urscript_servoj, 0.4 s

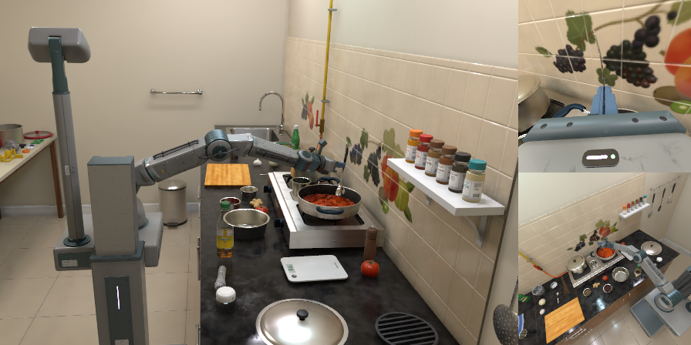R joints 93 61 18 50 100 15 60, 194 -888 304, 40 -89 -21, -91 -41 -1, 1. Torso joints 581. Base. Camera -1566 -272 861, 94 -14 -31, -14 -99 3
servoj([1.6313, 1.0673, 0.3105, 0.8726, 1.7440, 0.2584, 1.0515])
rq_move(252)
set_torso([0.581])
set_base([0.000, 0.000, 0.0000])

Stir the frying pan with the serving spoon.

servoj([1.8081, 0.9821, 0.3509, 1.0595, 1.7920, 0.3763, 0.9321])
rq_move(255)
